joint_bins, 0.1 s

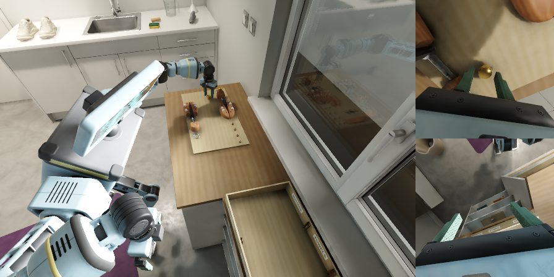R joints 30 119 30 121 -53 94 -139, 362 -353 295, 0 0 -100, 0 100 0, 110. L joints 132 73 -111 56 99 -81 40, 479 690 47, 0 0 -100, -86 51 0, 44. Torso joints 307. Base. Camera 544 -526 945, -5 67 -74, 100 4 -2

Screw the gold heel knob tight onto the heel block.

128 128 128 128 128 128 128 255 127 128 128 128 128 129 128 103 128 128 128 128
